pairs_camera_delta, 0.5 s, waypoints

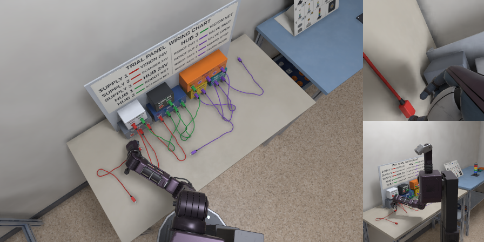R -235 149 1332, 28 13 95, -66 -70 29, 17, tips 13 19 104, 13 60 105, 5 37 62, -9 34 55, -18 33 50. Base. Camera 1322, -1 -38 -92

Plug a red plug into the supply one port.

position x=+1 y=+8 z=+21 rotation rx=+1.1 ry=+1.1 rz=+0.1 thumb thumb_x=+1 thumb_y=+0 thumb_z=+0 index index_x=+0 index_y=+0 index_z=+0 middle middle_x=+0 middle_y=+0 middle_z=+0 ring ring_x=+0 ring_y=+0 ring_z=-1 little little_x=-1 little_y=+1 little_z=+0 | base forward=+0 left=+0 turn_left=+0.0
